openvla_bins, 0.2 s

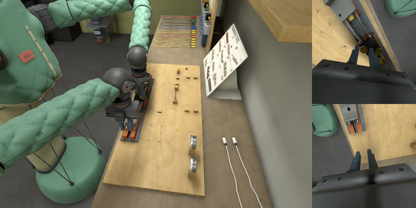R -111 88 737, 3 74 67, 99 7 -12, 21. L -74 -47 979, 3 74 67, -56 -54 63, 28. Base. Camera 720, -3 -74 -67

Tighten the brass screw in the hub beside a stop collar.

128 128 128 128 128 128 49 128 128 128 126 67 73 65 128 128 128
